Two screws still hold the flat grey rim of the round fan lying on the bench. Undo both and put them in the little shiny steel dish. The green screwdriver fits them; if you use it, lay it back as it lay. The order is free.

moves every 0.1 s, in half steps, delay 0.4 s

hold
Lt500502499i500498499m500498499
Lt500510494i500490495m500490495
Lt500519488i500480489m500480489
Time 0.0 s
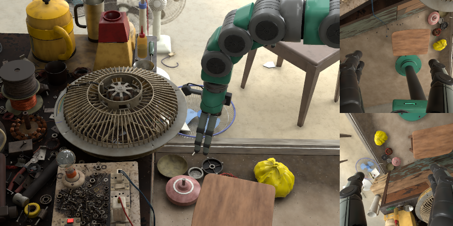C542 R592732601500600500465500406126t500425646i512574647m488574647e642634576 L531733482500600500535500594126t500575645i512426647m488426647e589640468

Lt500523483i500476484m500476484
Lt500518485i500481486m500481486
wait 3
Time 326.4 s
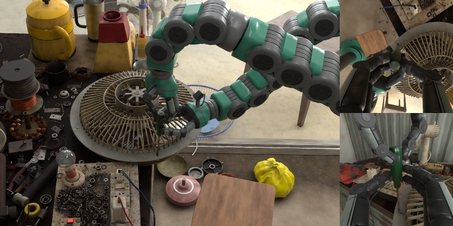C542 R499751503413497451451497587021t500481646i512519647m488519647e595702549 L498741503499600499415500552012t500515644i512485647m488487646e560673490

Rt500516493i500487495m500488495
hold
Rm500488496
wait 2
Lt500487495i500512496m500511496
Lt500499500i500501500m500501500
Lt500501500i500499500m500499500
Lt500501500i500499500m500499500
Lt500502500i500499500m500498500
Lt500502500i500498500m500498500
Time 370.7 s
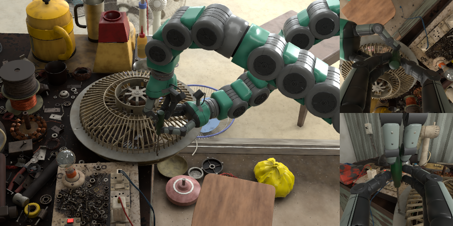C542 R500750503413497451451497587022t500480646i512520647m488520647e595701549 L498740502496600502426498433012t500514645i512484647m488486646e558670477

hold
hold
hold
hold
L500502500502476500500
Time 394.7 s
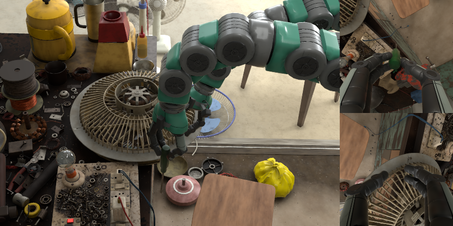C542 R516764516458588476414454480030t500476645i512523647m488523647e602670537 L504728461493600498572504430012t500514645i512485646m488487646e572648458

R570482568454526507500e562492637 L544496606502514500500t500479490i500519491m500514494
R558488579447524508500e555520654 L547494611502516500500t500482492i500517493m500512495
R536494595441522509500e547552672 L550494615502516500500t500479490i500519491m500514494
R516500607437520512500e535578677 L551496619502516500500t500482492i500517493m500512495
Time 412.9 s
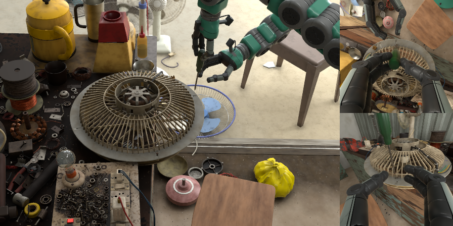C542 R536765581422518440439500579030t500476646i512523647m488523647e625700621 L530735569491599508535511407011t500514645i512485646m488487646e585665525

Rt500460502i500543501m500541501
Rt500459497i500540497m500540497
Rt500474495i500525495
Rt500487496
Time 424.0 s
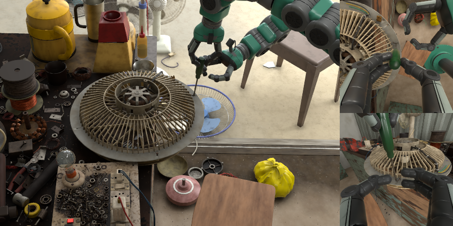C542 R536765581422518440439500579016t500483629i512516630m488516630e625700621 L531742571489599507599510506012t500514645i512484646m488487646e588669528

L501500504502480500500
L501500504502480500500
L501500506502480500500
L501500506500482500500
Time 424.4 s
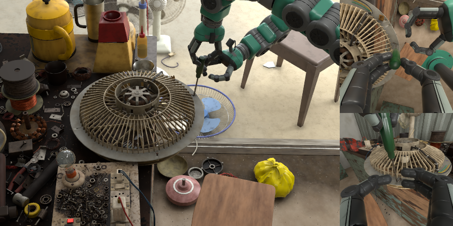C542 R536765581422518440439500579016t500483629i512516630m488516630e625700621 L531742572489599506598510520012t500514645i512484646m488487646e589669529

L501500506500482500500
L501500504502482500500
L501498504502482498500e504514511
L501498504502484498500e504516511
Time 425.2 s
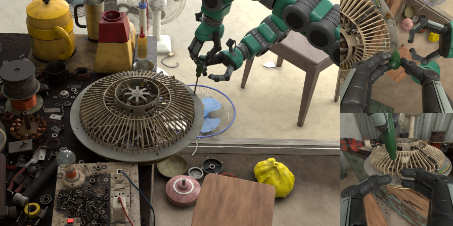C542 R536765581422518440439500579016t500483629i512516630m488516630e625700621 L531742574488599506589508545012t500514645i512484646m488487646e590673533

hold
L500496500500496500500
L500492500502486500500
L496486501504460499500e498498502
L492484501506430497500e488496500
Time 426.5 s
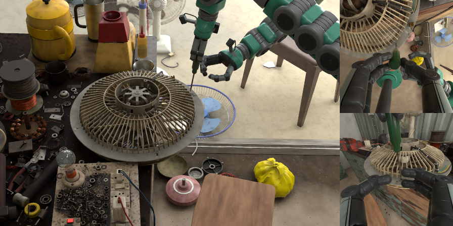C542 R536765581422518440439500579016t500483629i512516630m488516630e625700621 L526740574488599503508498600011t500514645i512485646m488487646e584677534

L500506500
L500504500500500500500
hold
hold
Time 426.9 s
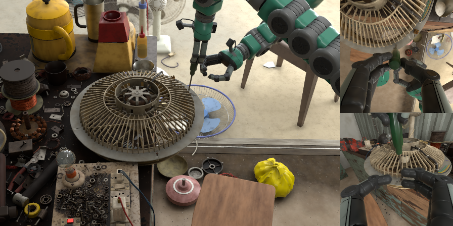C542 R536765581422518440439500579016t500483629i512516630m488516630e625700621 L526742574489599502498497600011t500514645i512485646m488487646e582678533

hold
hold
L502500500
hold
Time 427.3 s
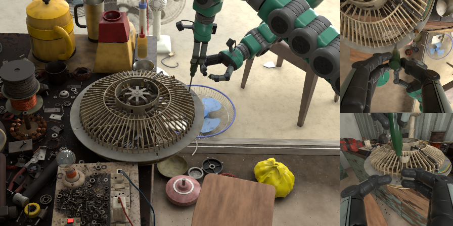C542 R536765581422518440439500579016t500483629i512516630m488516630e625700621 L526742574489599502498497600011t500514645i512485646m488487646e582678533

L504498501
hold
L504500501
hold
L504502499
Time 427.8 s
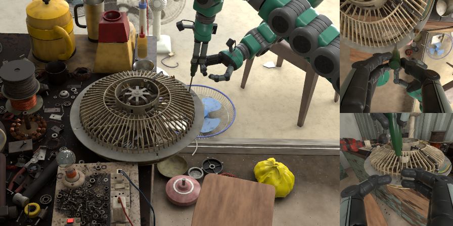C542 R536765581422518440439500579016t500483629i512516630m488516630e625700621 L526742574489599502498497600011t500514645i512485646m488487646e582677533

hold
L504500499
hold
hold
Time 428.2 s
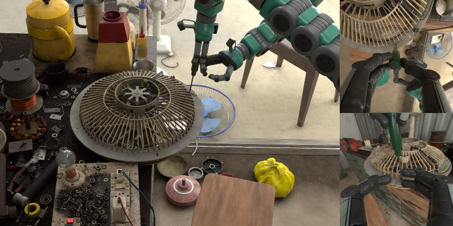C542 R536765581422518440439500579016t500483629i512516630m488516630e625700621 L527742575489599503498497600011t500514645i512485646m488487646e583676532

L502500500
hold
hold
L500498500
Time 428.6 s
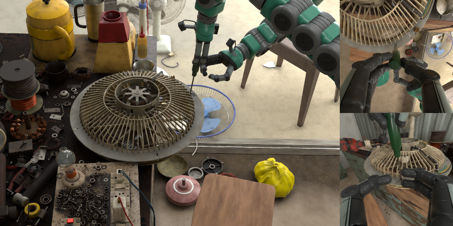C542 R536765581422518440439500579016t500483629i512516630m488516630e625700621 L527742574489599502498497600011t500514645i512485646m488487646e583675532

hold
hold
L502500500
hold
L502498502
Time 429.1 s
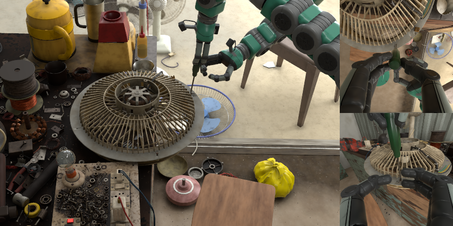C542 R536765581422518440439500579016t500483629i512516630m488516630e625700621 L528742574489599502498497600011t500514645i512485646m488487646e583675532

hold
hold
hold
L498498498
L496496499
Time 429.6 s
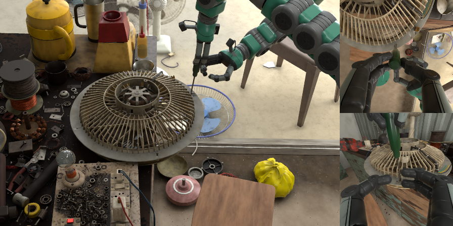C542 R536765581422518440439500579016t500483629i512516630m488516630e625700621 L528742575489599502498497600011t500514645i512485646m488487646e584674532

L496492499
L498486500
L500484502
L504482501t500477488i500521490m500517493
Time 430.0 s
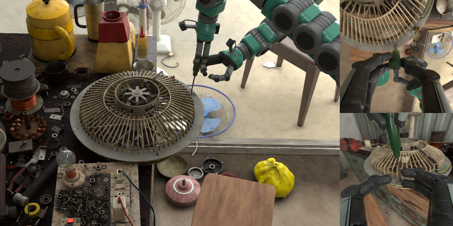C542 R536765581422518440439500579016t500483629i512516630m488516630e625700621 L528742574489599502498497600011t500514645i512485646m488487646e583675532

R500498500505500495500 L510476498500504500500t500482492i500517493m500512495
R500496500512500486500 L514468489498512500500
R500492498518500476500 L514472469496530499500
R497492496521500470500 L513480449494546499500t500480490i500518492m500513494
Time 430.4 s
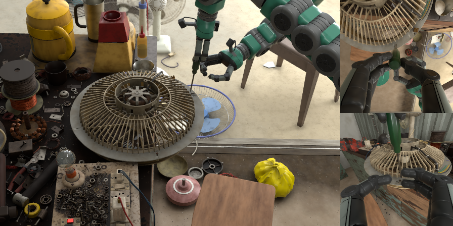C542 R536765581422518440439500579016t500483629i512516630m488516630e625700621 L527739575489599503498497600011t500514645i512485646m488487646e583675533

R495494497522502465500 L512486433494560499500t500477488i500521491m500516493
R493500497521506459500 L517490417493574497500t500474486i500523489m500518492
R491502496520510454500 L516490403491586498500
R490504490519512448500 L517488397491590498500
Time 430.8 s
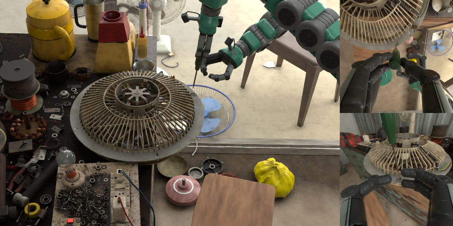C542 R536765581425532442439500579016t500483629i512516630m488516630e624689616 L530734570489599502513499599012t500514645i512485646m488487646e586665527

R490510490519516448500e454454399 L517490397491592496500
R486510490519518450500e459470410 L517492397491592496500
R486510490521520451500e457484423 L517490397491592498500
R486508490523520451500e456496427 L517492397491592498500
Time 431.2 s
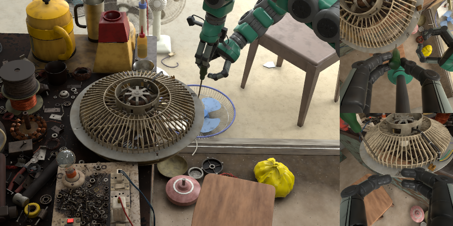C542 R534765581437560451443507582016t500483629i512516630m488516630e617674599 L533732553491600502562504578011t500514645i512485646m488487646e590652511

R486510492524524453500e454514437 L517490395493594495500
R488516488526524452500e448530453 L513490408495584495500
R484516489526522456500e440540464 L511494431495562497500
R482522491526518463500e436554475 L505494460496538499500
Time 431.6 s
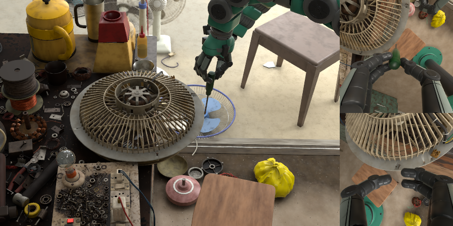C542 R532768579458585467457514589016t500483629i512516630m488516630e608671582 L537731531494600502597506524011t500514645i512485646m488487646e593643495

R478530492523512471500 L501498482
R480534492516506479500 L499502496500504498500t500477488i500521490m500517493
R484528493510502486500 Lt500482492i500517493m500512496
R491518498507502493500
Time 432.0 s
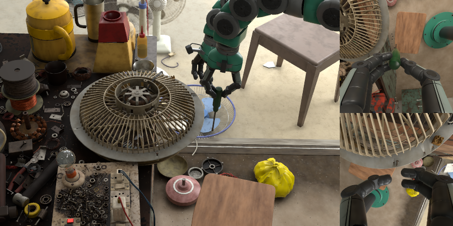C542 R530770577485598488475508597016t500483629i512516630m488516630e596679575 L540729514496600501596505472011t500514645i512485646m488487646e595639483

Lm500512495
hold
hold
R498502500
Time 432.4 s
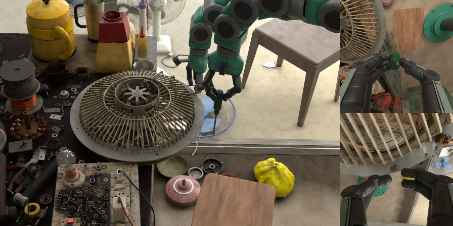C542 R527776576500600499480501598016t500483629i512516630m488516630e587691573 L540729513496600501595504468011t500514645i512485646m488487646e594639482

R498506498
R497512496
R495516497
R496516499
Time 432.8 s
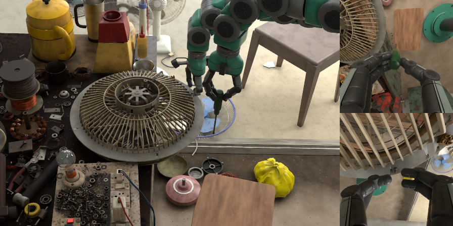C542 R526777576500600500480500598016t500483629i512516630m488516630e587691573 L540729513497600501595504468012t500514645i512485646m488487646e594639482

R498512498
R500510498
R500508500
R500506500
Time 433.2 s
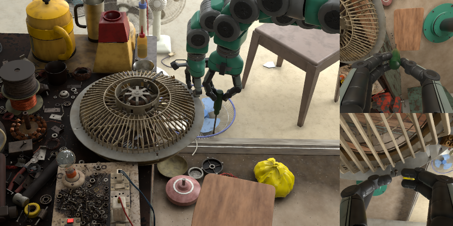C542 R526779576500600500480500598016t500483629i512516630m488516630e586693573 L540729513497600501595504468012t500514645i512485646m488487646e594639482

R500504500
hold
hold
hold
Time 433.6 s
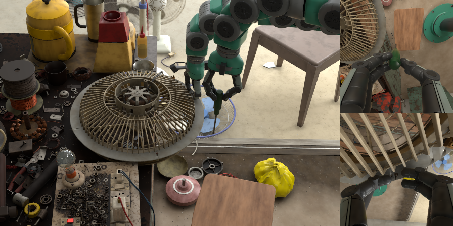C542 R526781576500600500480500598016t500483629i512516630m488516630e586694573 L540729513497600501595504468012t500514645i512485646m488487646e594639482

hold
R500502500
R500504500
hold
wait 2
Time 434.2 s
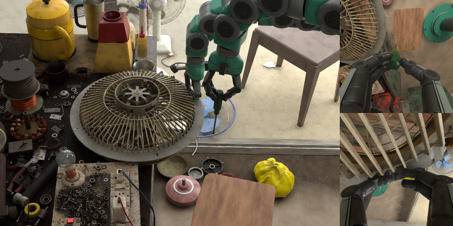C542 R526782576500600500480500598016t500483629i512516630m488516630e586694573 L540729513497600501595504468012t500514645i512485646m488487646e594639482

R502502500
R502504502
hold
Rt500499501
Ri500500501
Rm500500501
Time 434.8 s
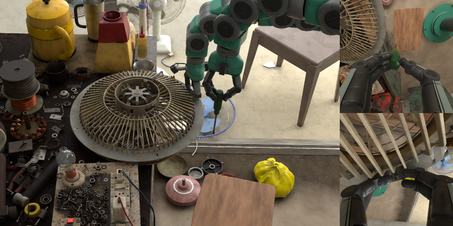C542 R526782576500600500480500598016t500483629i512516630m488516630e586694573 L540729513497600501595504468012t500514645i512485646m488487646e594639482

hold
R502502500
R502500500i500501501
hold
R504500501
R504502501
Rt500500501
R500504500
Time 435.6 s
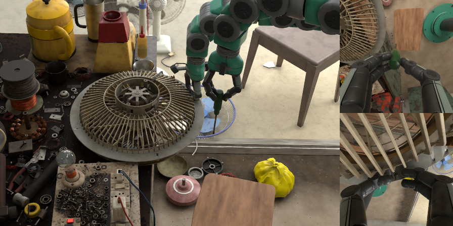C542 R526782576500600500480500598016t500483629i512516631m488516631e586694573 L540729513497600501595504468012t500514645i512485646m488487646e594639482

hold
hold
Rt500502500i500498500m500497499
Rt500505500i500495500m500494500
R500502502
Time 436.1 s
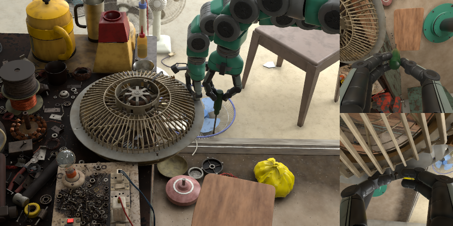C542 R526782576500600500480500598016t500483630i512516631m488516631e587694572 L540729513497600501595504468012t500514645i512485646m488487646e594639482

Rt500504500i500495500m500495500
Rt500503500i500495500m500495500
Rt500503500i500495500m500494499
Rt500503500i500495500
Rt500504500i500496500m500495499
Rt500499500i500500499m500498499
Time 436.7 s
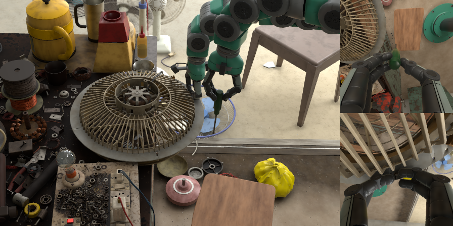C542 R526782576500600500480500598006t500488629i512511630m488510631e587694573 L540729513497600501595504468012t500514645i512485646m488487646e594639482

Rt500501499i500499499m500497498
Rt500501498m500497497
Rt500502499i500497499m500496498
hold
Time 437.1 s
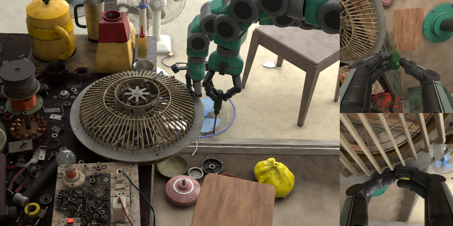C542 R526782576500600500480500598000t500491629i512507631m488508632e587694573 L540729513497600501595504468012t500514645i512485646m488487646e594639482

hold
hold
hold
hold
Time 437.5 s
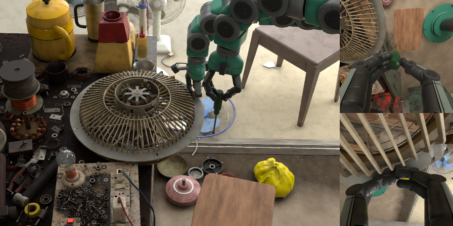C542 R526782576500600500480500598000t500491628i512506630m488507631e587694573 L540729513497600501595504468012t500514645i512485646m488487646e594639482

R499498496
hold
R500498498
R500496498t500502500
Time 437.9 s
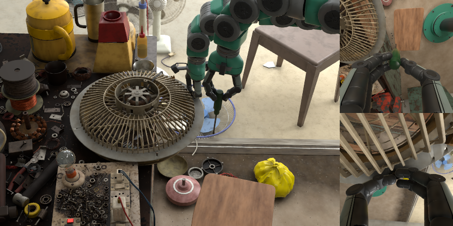C542 R526782576500600500480500598000t500491628i512506630m488507631e587694573 L540729513497600501595504468012t500514645i512485646m488487646e594639482

hold
Rt500502499m500496498
Ri500499500
Rt500500501m500499500
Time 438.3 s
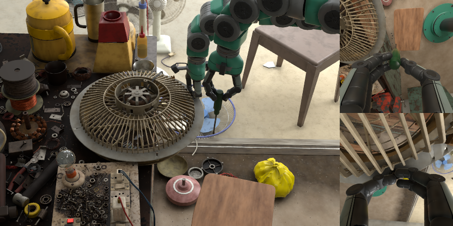C542 R526782576500600500480500598000t500491628i512506630m488507631e587693573 L540729513497600501595504468012t500514645i512485646m488487646e594639482

hold
R500498500
Rt500501500
R500496500i500499500
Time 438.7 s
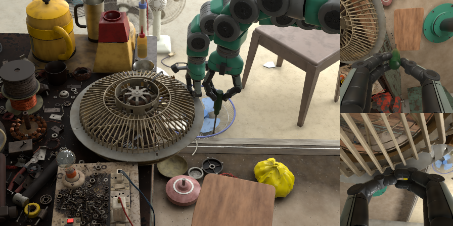C542 R526782576500600500480500598000t500493628i512505629m488504630e587693572 L540729513497600501595504468012t500514645i512485646m488487646e594639482

R500496500
R500494500
Rm500499500
hold
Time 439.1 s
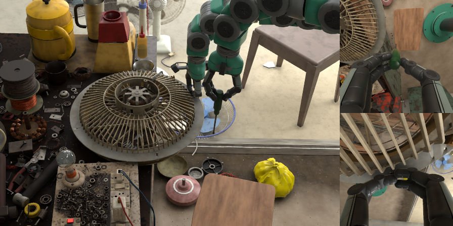C542 R526781576500600500480500598000t500493629i512505630m488504630e587693572 L540729513497600501595504468012t500514645i512485646m488487646e594639482

hold
R500496500
R500492502
R502484502
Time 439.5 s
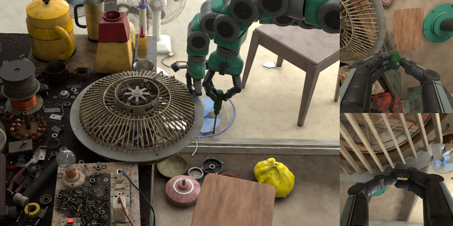C542 R526780576500600500480500598000t500493629i512505630m488504630e587693572 L540729513497600501595504468012t500514645i512485646m488487646e594639482

R504478501m500499499
R509468502
R512462508
R508460513500500502500
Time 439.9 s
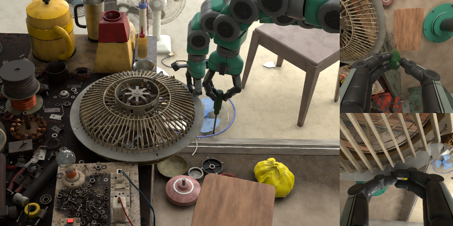C542 R527778576500600500480500598000t500493629i512504630m488504630e587691572 L540729513497600501595504468012t500514645i512485646m488487646e594639482

R502464520499500506500
R483472538501498514500
R464480556504498522500
R451490566505496528500
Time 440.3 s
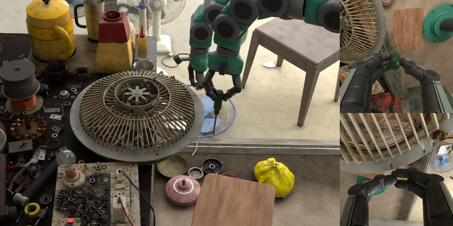C542 R528771578499600500480499598000t500493629i512504630m488503630e590685572 L540729513497600501595504468012t500514645i512485646m488487646e594639482

R446492571504496532500i500499500
R447494573504496534500t500501499i500498499
R447496573504498534500m500498499e516508540
R446500569506498533500t500502499e514516540
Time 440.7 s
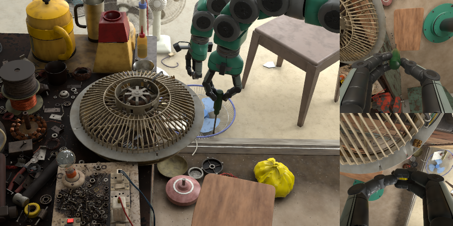C542 R522767588485599502479495598000t500493629i512504630m488503630e593682577 L540729513497600501595504468012t500514645i512485646m488487646e594639482

R445506563506498531500i500498499
R444514551505498528500
R445520543502500524500
R446524537502500522500
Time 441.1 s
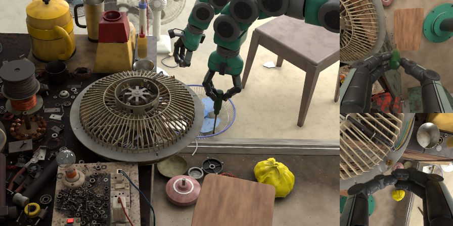C542 R510766603464593505479487597000t500493629i512504630m488503630e595684586 L540729513497600501595504468012t500514645i512485646m488487646e594639482

R445526535504500522500
R445526535504500520500
R444522535504500522500
R445528533502500520500
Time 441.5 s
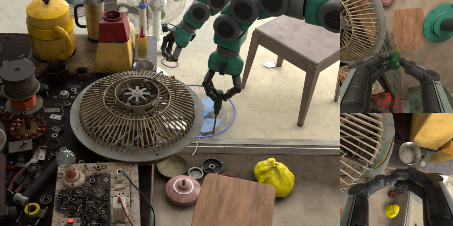C542 R499769612450586507481481596000t500493629i512504630m488503630e593692593 L540729513497600501595504468012t500514645i512485646m488487646e594639482

R447526530502500520500
R458520524501500516500
R471516518502500512500
R485506507501500508500
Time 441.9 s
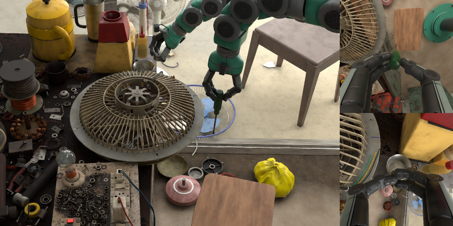C542 R487773619439579508483477596000t500493629i512504630m488503630e590705598 L540729513497600501595504468012t500514645i512485646m488487646e594639482

hold
R500502500
R500502502500500502500t500501500i500499500m500499500
hold
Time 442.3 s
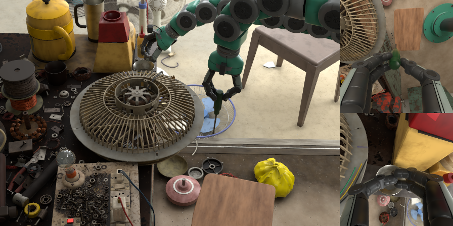C542 R481776623433574509485475596000t500493629i512504630m488503630e588714601 L540729513497600501595504468012t500514645i512485646m488487646e594639482

R500500500
Rt500501499
hold
R498506500
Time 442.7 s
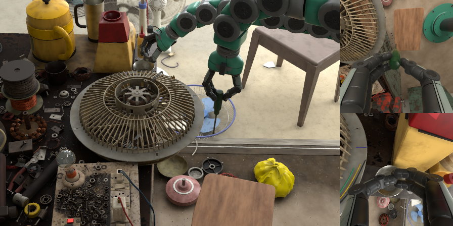C542 R481776624432573509485474596000t500493629i512504630m488503630e588714602 L540729513497600501595504468012t500514645i512485646m488487646e594639482

R498512502
R496522503
R495534505
R495540505
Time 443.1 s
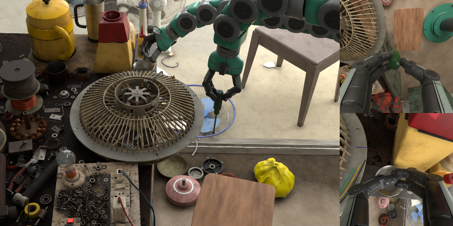C542 R480777623432573509485475596000t500493629i512504631m488503630e588714601 L540729513497600501595504468012t500514645i512485646m488487646e594639482

R497534505
R498524502
R498516500
R500510500t500501500
